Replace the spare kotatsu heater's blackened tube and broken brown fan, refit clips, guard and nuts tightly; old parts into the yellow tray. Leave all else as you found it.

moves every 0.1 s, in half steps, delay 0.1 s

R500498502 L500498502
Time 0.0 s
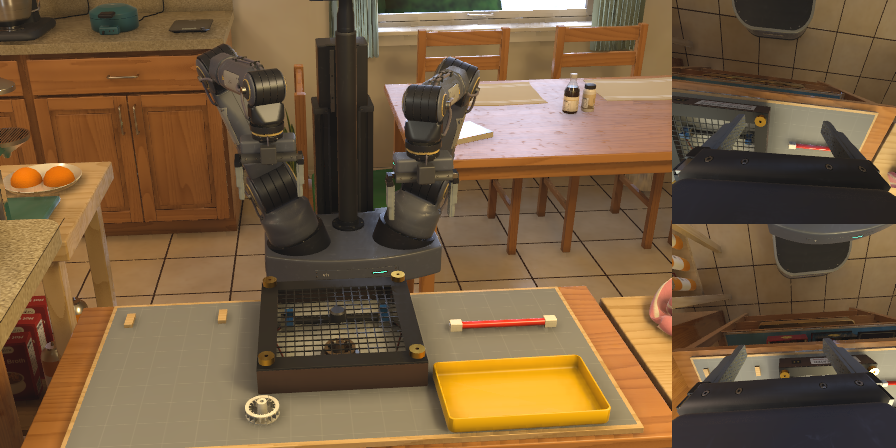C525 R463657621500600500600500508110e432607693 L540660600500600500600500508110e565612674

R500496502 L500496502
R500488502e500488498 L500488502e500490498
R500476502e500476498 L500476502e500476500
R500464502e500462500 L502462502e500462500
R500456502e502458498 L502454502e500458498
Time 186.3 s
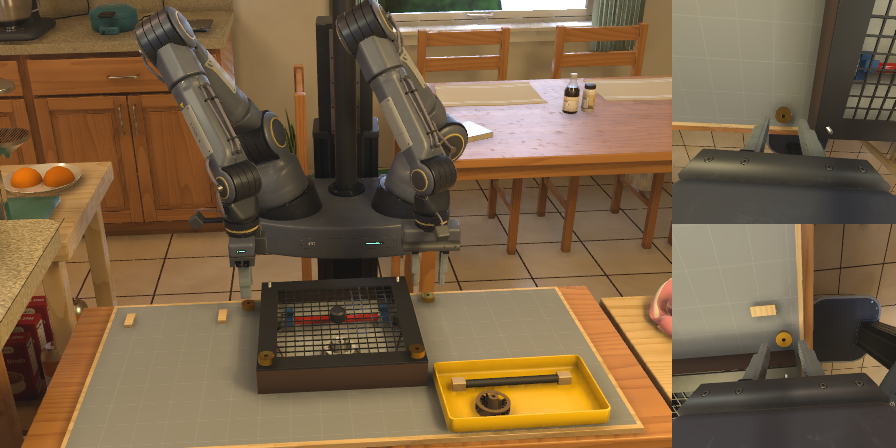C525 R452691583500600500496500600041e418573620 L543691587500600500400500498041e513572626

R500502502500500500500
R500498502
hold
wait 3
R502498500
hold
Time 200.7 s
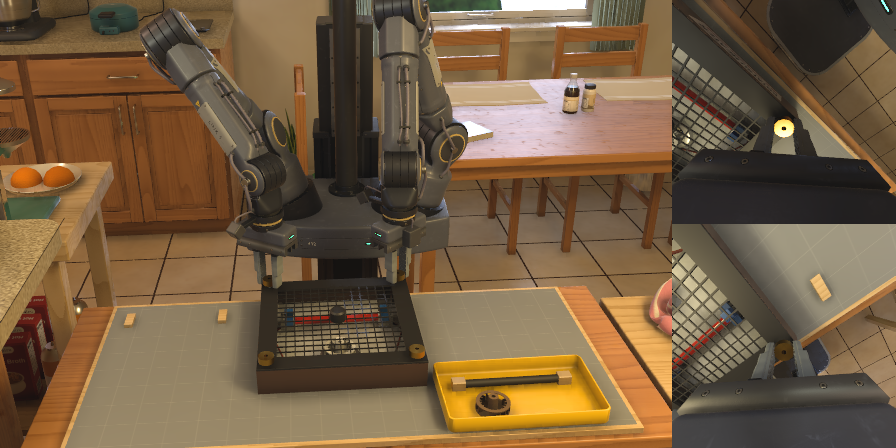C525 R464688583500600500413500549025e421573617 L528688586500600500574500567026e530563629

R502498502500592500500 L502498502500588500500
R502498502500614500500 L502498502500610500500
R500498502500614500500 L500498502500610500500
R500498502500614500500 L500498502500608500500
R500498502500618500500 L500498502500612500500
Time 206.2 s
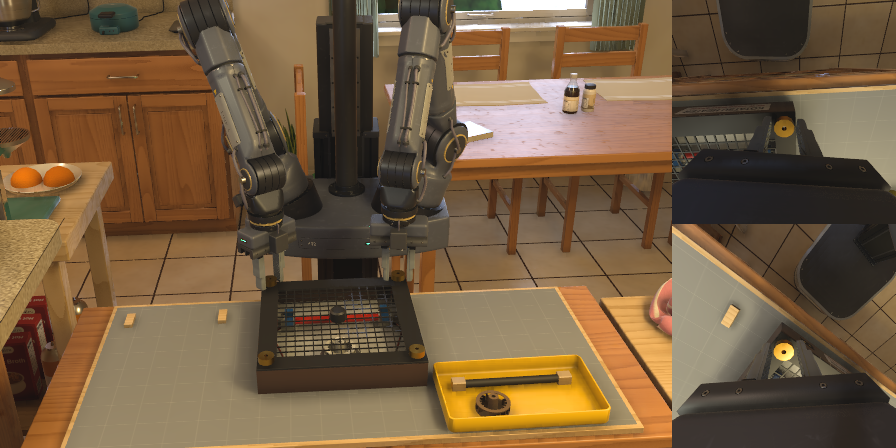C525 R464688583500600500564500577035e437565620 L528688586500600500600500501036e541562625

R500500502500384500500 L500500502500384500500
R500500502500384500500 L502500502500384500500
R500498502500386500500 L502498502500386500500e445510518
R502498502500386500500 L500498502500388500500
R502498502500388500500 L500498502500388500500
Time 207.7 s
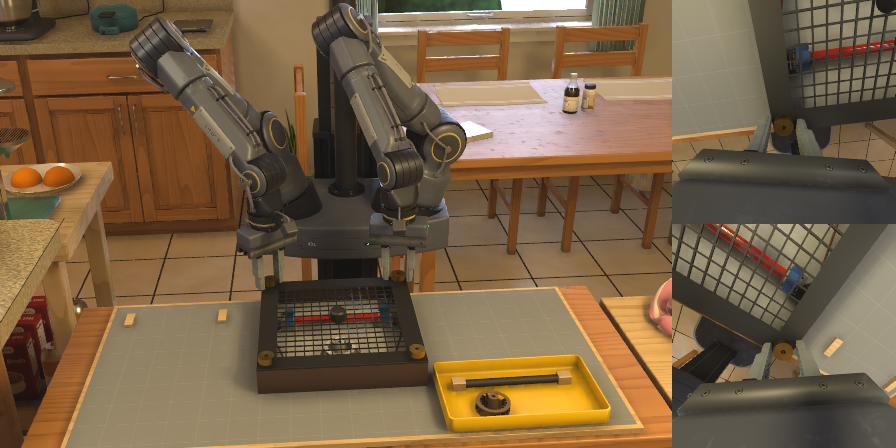C525 R464688583500600500425500434027e416577616 L528688586500600500401500514033e501576638

hold
hold
R502498500500548500496 L500500502500548500496
R502498500500594500500 L500500502500594500500
R502498500498616500500 L500500502500614500500e549468485
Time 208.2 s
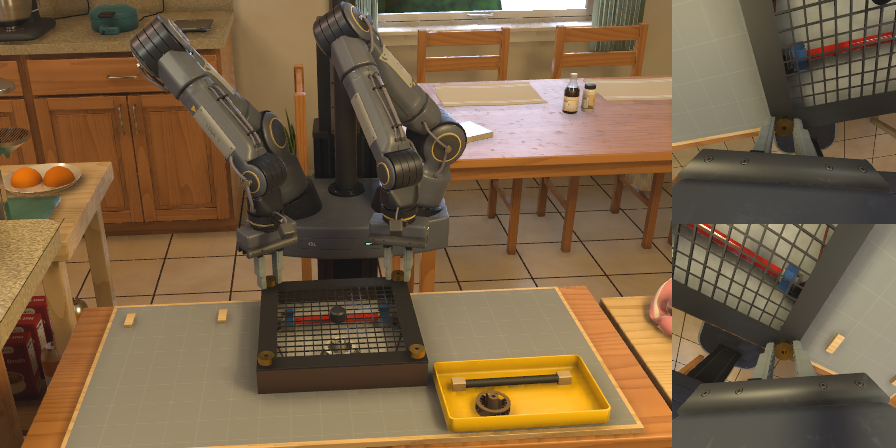C525 R464688583500600500413500450025e417576616 L528688586500600500406500533026e502575637

R500498500498618500500 L500500502500616500500
R500498500498620500500 L500500502500620502500
R500498500500618500500 L500500502500618502500
R500498500500620500500 L500500502500616502500
R500498500500620502500 L500500502500616500500
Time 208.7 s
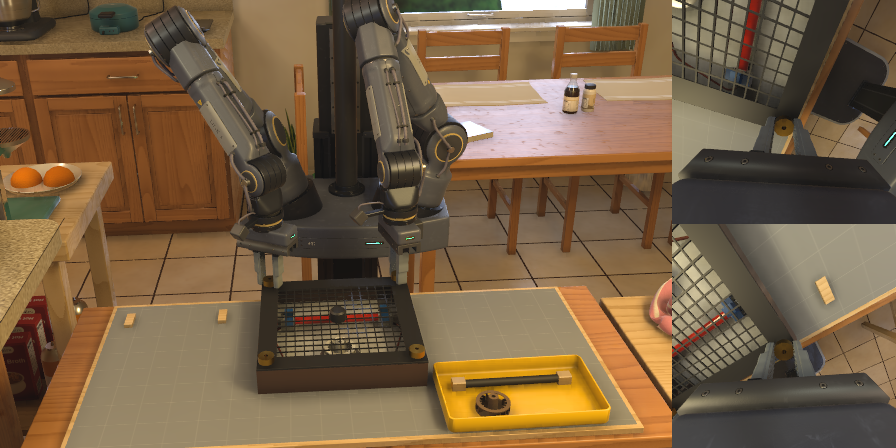C525 R464688583500600500414500551025e423572617 L528688586500600500481500598026e516567633

R500498500500618502500 L500500502500616500500
R500498500500620502500 L500500504500616502500
R500498500500620502500 L498500504500616502500
R500498502500620502500 L500500504500616500500
R500498502500620500500 L500500504500616500500
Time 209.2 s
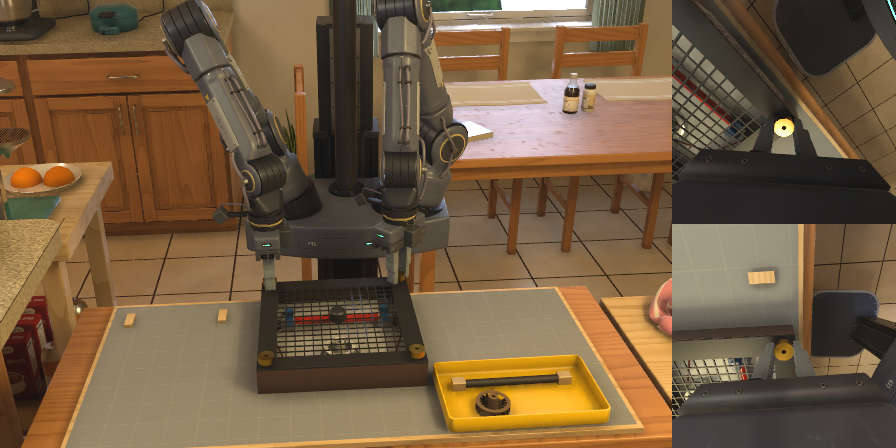C525 R464688583500600500503500600025e430568619 L528688586500600499575500566026e531563628

R500498502498620500500 L500500504502616500500
R500498502500618502500 L500500504502616500500
R500498502500620500500 L500500504500616500500
R500498502500618500500 L500500504500614500500e537502484
R500498502500616500500 L500498502500614500500
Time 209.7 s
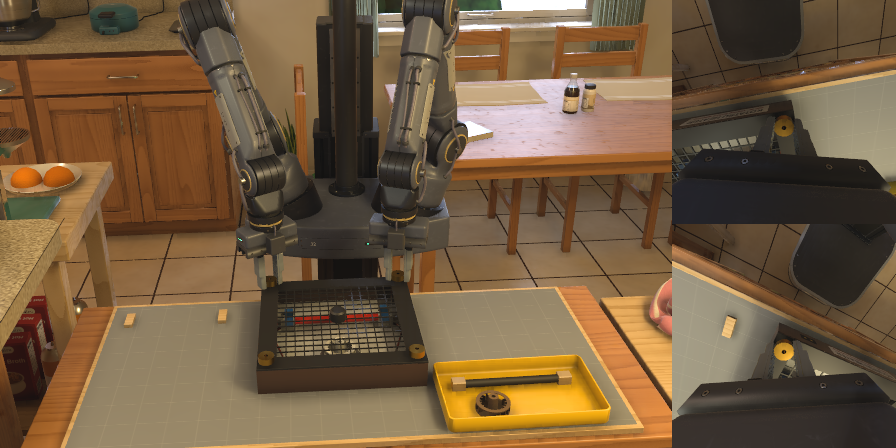C525 R464688583500600500589500545025e438565620 L528688586500600500595500469026e543562624

R500498502500618500500 L500498502500614500500
R500498502500616502500 L500498502500612500500
R500498502500616502500 L500498502500614500500
R500498502500618500500 L500498502500616500500
R500498502500616500500 L500498502500614500500
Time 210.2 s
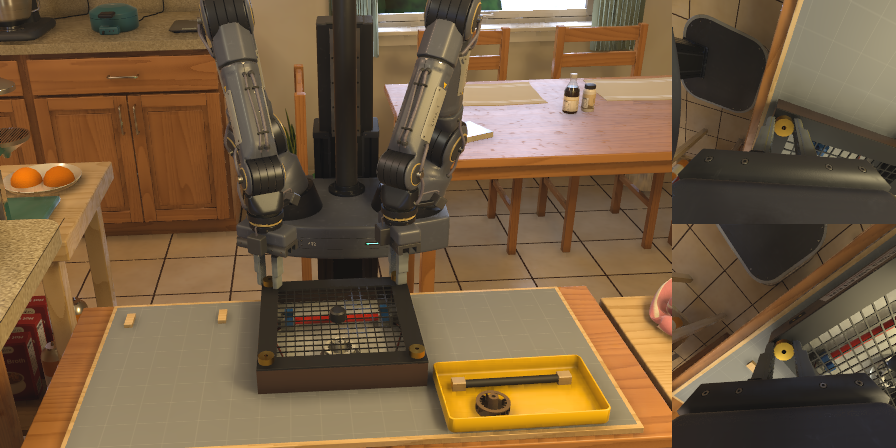C525 R464688583500600500583500444025e448563622 L528688586500600500521500402026e554563620

R502498502500618500500 L500498502500614500500
R502498502500618500500 L500498502500614500500
R502498502500618500500 L500498502500616500500e527510488
R502498502500616500500 L500498502500614500500
R502498502500616500500 L500498502500614500500
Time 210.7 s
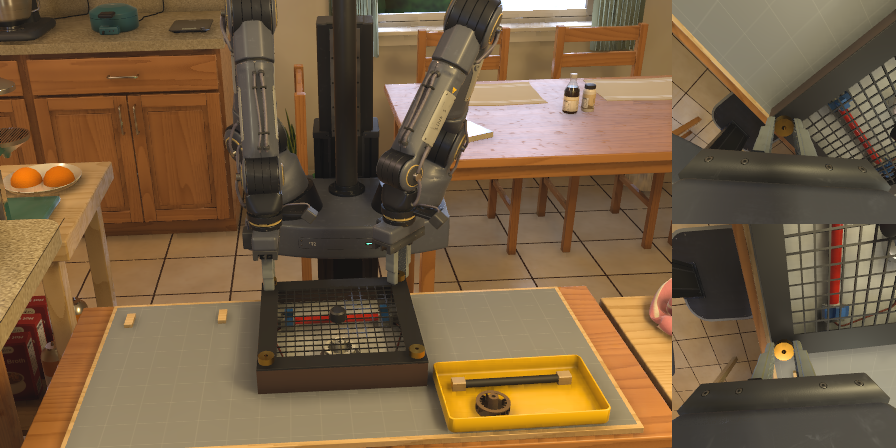C525 R464688583500600500491500400025e459562624 L528688586500600500426500433026e563566616

R502498502500618500500 L500498502500614500500
R502498502500616500500 L500498502500614500500
R502498502500616500500 L500498502500614500500
R502498502500618500500 L500498502500616500500
R500498502502618500500e576524505 L500498502500614500500
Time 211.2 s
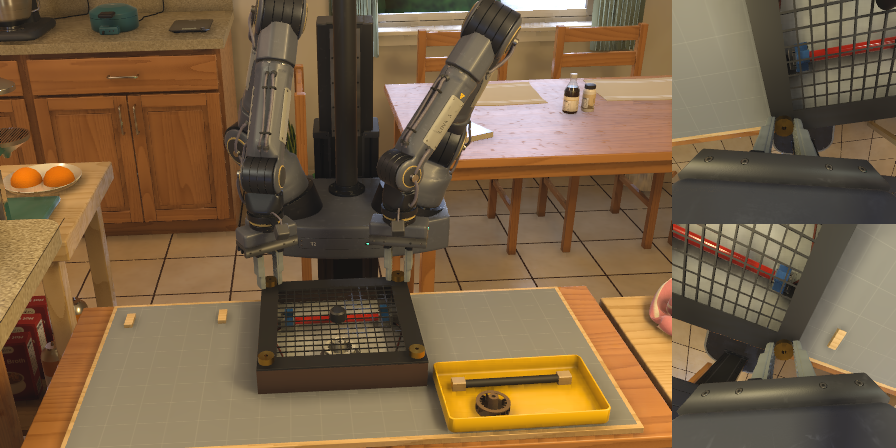C525 R464688583500600499409500459025e473564625 L528688586500600500404500529026e571569613

R500498502502612500510e605540507 L500498502500608500510
R500498500500572502500 L500498502500570500500
L500498502500528500500
R500498500
R500498502500498500500
